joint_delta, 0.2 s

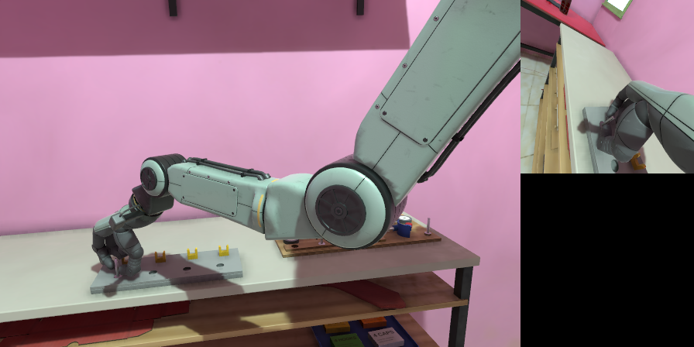R joints 41 25 70 3 -52 -5, 625 -430 24, 8 -7 -99, 79 -60 11, 7, tips 22 37 129, 24 75 131, 8 52 88, -13 49 79. Torso joints 646. Base. Camera 385 254 378, -9 -97 -23, -99 10 -4

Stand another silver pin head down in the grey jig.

R503496539501465498501t500500500i500500500m500501501r500500500 B500500500
